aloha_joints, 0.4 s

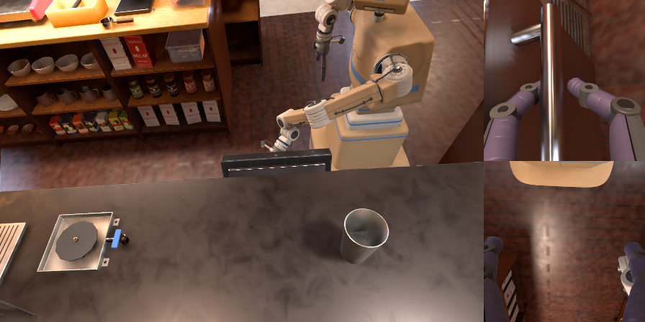R joints 141 -12 -83 94 -84 38 110, 283 22 797, 0 0 -100, 0 100 0, 126, tips 0 -74 146, 0 74 147. L joints 85 13 -124 65 -65 -55 -131, 575 362 484, 60 57 -56, 0 -70 -72, 14, tips 0 12 146, 0 -19 149. Torso joints 199. Camera 551 1156 1646, 8 -60 -79, -99 1 -10
[1.489, 0.224, -2.166, 1.139, -1.136, -0.957, -2.285, 0.11, 0.000, 0.012, 0.146, 0.000, -0.019, 0.149, 2.458, -0.211, -1.454, 1.640, -1.464, 0.665, 1.928, 1.00, 0.000, -0.074, 0.146, 0.000, 0.074, 0.147, 0.199]

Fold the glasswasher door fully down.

[1.519, 0.220, -2.110, 1.204, -1.228, -0.966, -2.222, 0.29, 0.000, 0.030, 0.146, 0.000, -0.025, 0.143, 2.457, -0.209, -1.452, 1.644, -1.464, 0.664, 1.931, 1.00, 0.000, -0.074, 0.146, 0.000, 0.074, 0.147, 0.199]
